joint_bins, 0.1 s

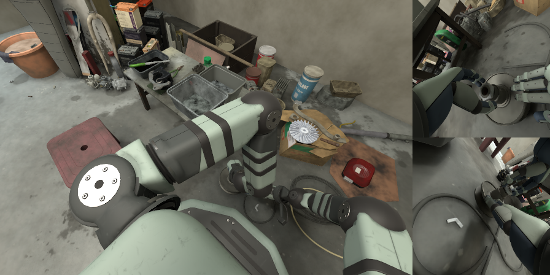R joints 82 -16 -5 65 -40 -4 -71, 422 35 14, 2 4 -100, -9 100 4, 25, tips 47 87 63, 22 120 80, 4 130 84, -15 122 82. L joints 97 -12 26 108 60 21 77, 402 162 87, -1 0 -100, -67 -75 1, 47, tips 13 -9 104, 20 -69 105, 5 -69 105, -8 -34 55. Torso joints 84. Head 43 56. Camera 103 48 805, 41 38 -83, 68 -73 0

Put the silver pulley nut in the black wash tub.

128 128 128 128 128 128 128 32 128 128 128 128 128 130 128 128 128 128 129 126 131 131 117 138 106 155 95 149 128 128 128 128 128 128 128 128 128 128 128 128 128 128 128
